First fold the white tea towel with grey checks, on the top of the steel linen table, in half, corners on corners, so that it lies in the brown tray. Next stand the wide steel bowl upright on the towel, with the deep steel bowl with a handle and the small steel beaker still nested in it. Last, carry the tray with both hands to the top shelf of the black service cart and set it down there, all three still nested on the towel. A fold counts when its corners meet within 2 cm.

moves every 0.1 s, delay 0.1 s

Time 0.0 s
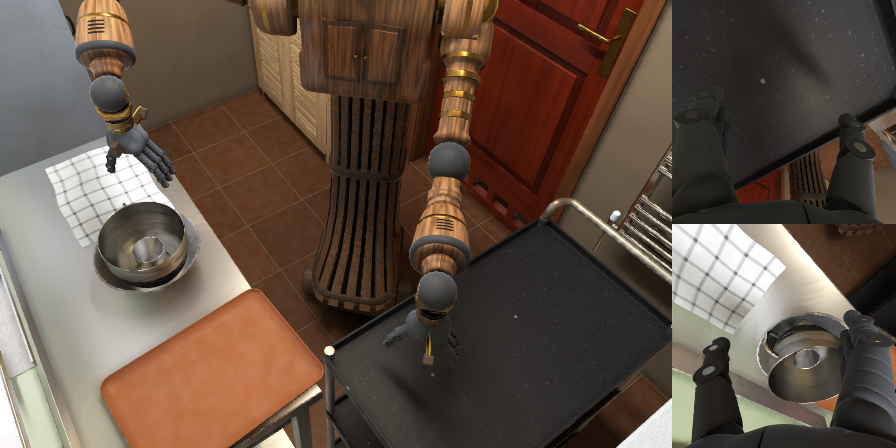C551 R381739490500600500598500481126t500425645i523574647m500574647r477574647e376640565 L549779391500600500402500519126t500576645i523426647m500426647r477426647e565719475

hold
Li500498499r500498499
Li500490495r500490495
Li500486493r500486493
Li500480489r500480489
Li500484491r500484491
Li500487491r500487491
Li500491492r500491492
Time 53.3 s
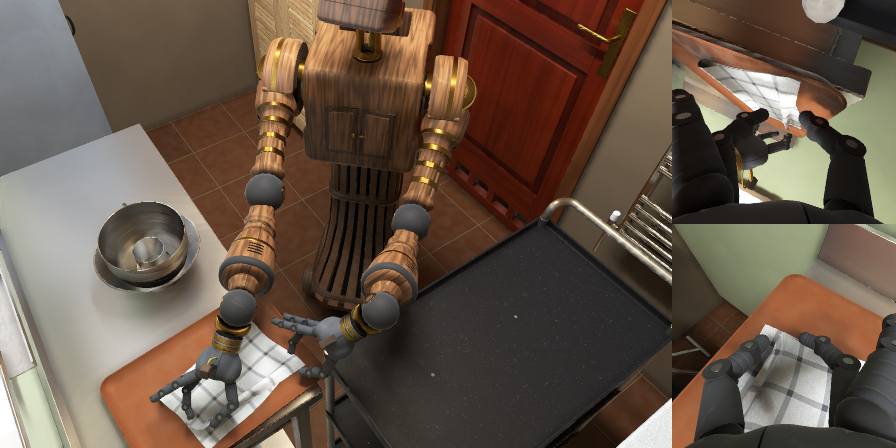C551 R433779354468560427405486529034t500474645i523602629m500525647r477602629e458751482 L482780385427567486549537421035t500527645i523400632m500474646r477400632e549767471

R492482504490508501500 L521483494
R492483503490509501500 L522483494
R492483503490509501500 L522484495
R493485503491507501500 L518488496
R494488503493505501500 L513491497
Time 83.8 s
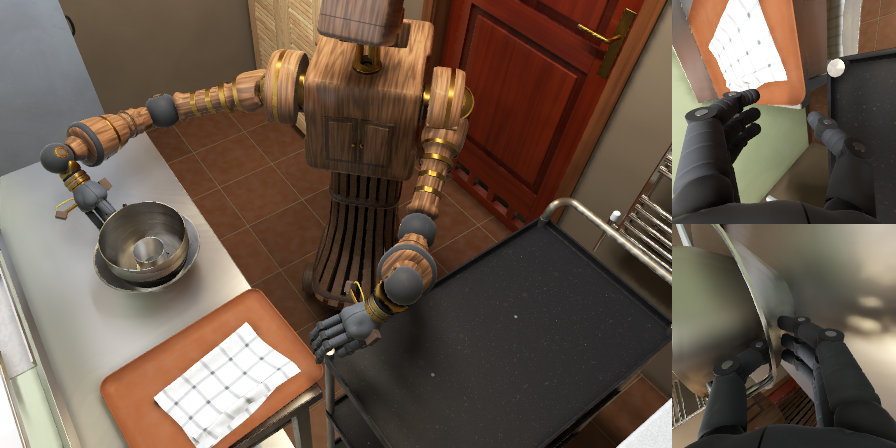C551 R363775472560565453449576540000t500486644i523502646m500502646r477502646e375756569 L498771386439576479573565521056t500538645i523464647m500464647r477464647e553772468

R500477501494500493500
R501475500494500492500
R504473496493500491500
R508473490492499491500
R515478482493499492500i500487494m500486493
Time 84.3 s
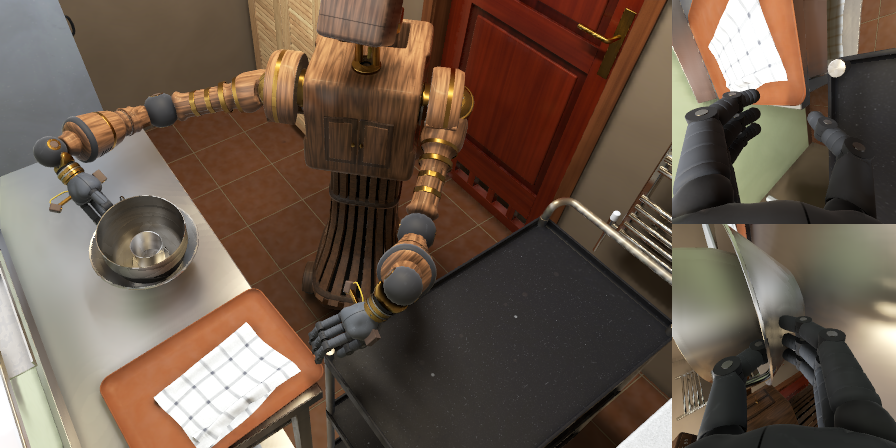C551 R363765471566554448458584534000t500486645i523504646m500504647r477504646e375755568 L498771386439576479573565521056t500538645i523464647m500464647r477464647e553772468

R520485473495499494500
R524491467
R527495465497499496500
R527497466
R526497467497499497500
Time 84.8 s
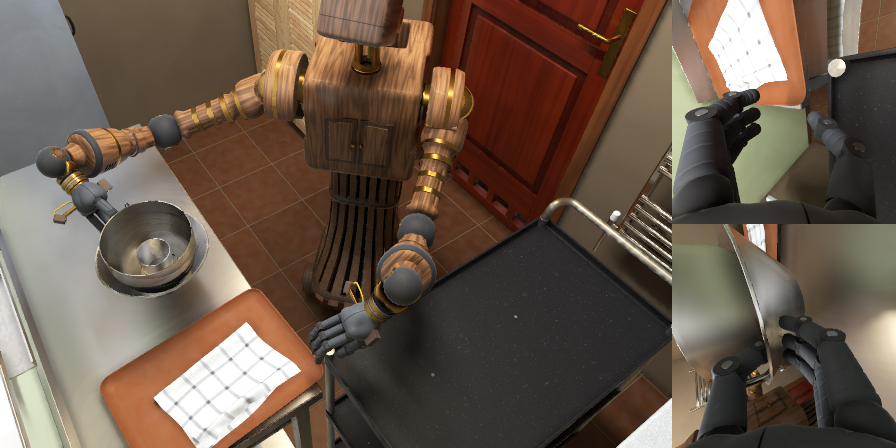C551 R374759457570548448462588530000t500486645i523504646m500504647r477504646e379764552 L498771385439576479573565521056t500538645i523464647m500464647r477464647e553772468

R526496467
R526496466498499497500
R526496466498499497500
R527496466497499497500
R527496466497499498500
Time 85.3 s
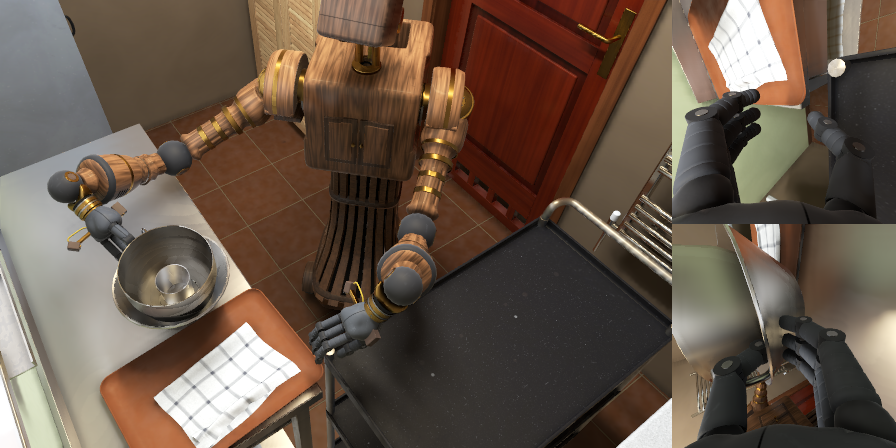C551 R388759438571548449462588529000t500486645i523504646m500504647r477504646e389770531 L498771385439576479573565521056t500538645i523464647m500464647r477464647e553772468

R526496467497499498500
R526496467497499497500
R526496467497499497500
R526496466497499497500
R526496467497499497500
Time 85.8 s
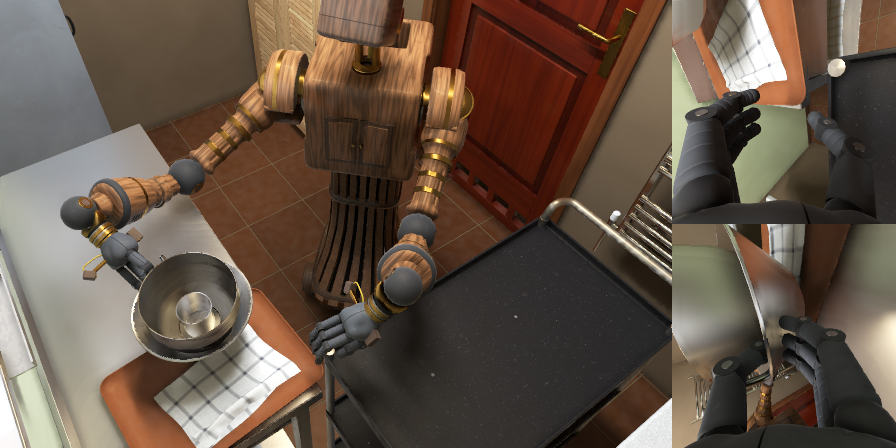C551 R404759417572548451460587528001t500486645i523504646m500504647r477504646e403768510 L498771385439576479573565521056t500538645i523464647m500464647r477464647e553772468

R526496467498499497500
R525497468
R521505474497499497500
R515513483m500485493
R507516492
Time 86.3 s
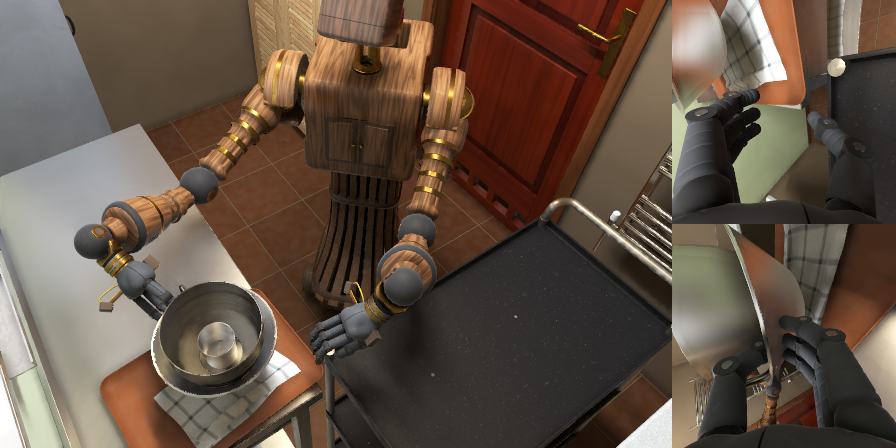C551 R416761400574548453460588527000t500486645i523504646m500504647r477504646e412762499 L498771385439576479573565521056t500538645i523464647m500464647r477464647e553772468

R501514499
R499507502
hold
hold
R501496502497500496500
